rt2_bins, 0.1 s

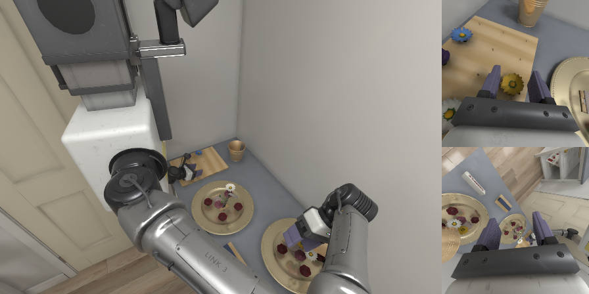R 413 -332 409, -58 2 -82, -81 11 58, 60. L 211 320 59, 81 42 -41, 46 -89 0, 52. Base. Camera 151 -542 975, 17 73 -66, 97 -23 0

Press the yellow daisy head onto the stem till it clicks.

0 128 128 128 128 128 128 91 129 128 124 128 128 128 113 128 128 128
